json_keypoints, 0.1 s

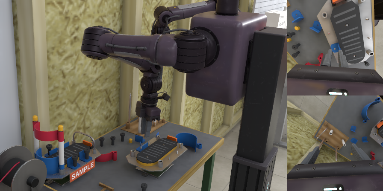R 467 -271 280, 0 -1 -100, -65 76 -1, 95. L 328 42 132, 3 5 -100, -91 42 -1, 18. Base. Camera -336 1147 760, 49 -80 -34, -84 -54 5
{"right": {"points": [466.7, -269.9, 399.8, 504.2, -314.8, 280.2, 429.7, -226.7, 279.5]}, "left": {"points": [324.7, 36.2, 252.0, 311.1, 50.5, 132.1, 345.5, 34.3, 132.3]}, "base": [0.0, 0.0, 0.000]}

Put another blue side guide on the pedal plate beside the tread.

{"right": {"points": [467.0, -270.6, 399.4, 504.5, -315.4, 279.7, 429.9, -227.3, 279.0]}, "left": {"points": [330.0, 20.2, 242.3, 328.6, 43.2, 123.0, 354.3, 15.2, 123.3]}}
